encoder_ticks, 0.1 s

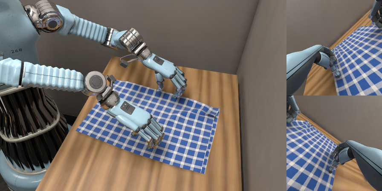R joints 117 7 -101 62 -115 38 -111, 624 299 50, 0 0 -100, 81 59 0, 50, tips 16 56 128, 24 122 127, 7 122 127, -11 123 122, -28 125 106. L joints 3 55 29 123 30 -86 42, 484 494 51, 0 0 -100, -81 -58 0, 50, tips 16 -56 128, 25 -122 127, 7 -122 127, -11 -123 123, -28 -126 106. Torso joints 234. Camera 1103 -14 752, -62 40 -67, 53 85 2
3379,2124,901,2758,740,2476,785,50,16,56,128,24,122,127,7,122,127,-11,123,122,-28,125,106,2085,2669,2378,3453,2394,1071,2528,50,16,-56,128,25,-122,127,7,-122,127,-11,-123,123,-28,-126,106,234

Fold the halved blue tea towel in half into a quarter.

3379,2124,900,2761,735,2477,789,50,16,56,128,25,122,127,7,122,127,-11,123,122,-28,126,106,2086,2671,2378,3449,2399,1071,2525,50,16,-55,128,25,-122,127,6,-123,127,-11,-123,123,-28,-126,106,234
